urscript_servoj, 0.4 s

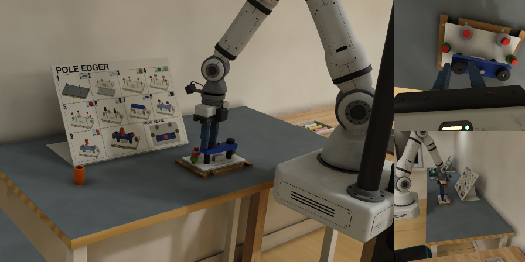R joints -30 22 129 0 29 -159, 402 198 87, 0 0 -100, 17 -99 0, 33. Torso joints 510. Base. Camera -563 1262 614, 65 -68 -33, -70 -71 8
servoj([-0.5255, 0.3834, 2.2568, -0.0031, 0.5066, -2.7795])
rq_move(179)
set_torso([0.510])
set_base([0.000, 0.000, 0.0000])

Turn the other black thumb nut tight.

servoj([-0.5255, 0.3823, 2.2563, -0.0030, 0.5078, -2.7787])
rq_move(255)
set_base([0.000, 0.000, -0.0001])
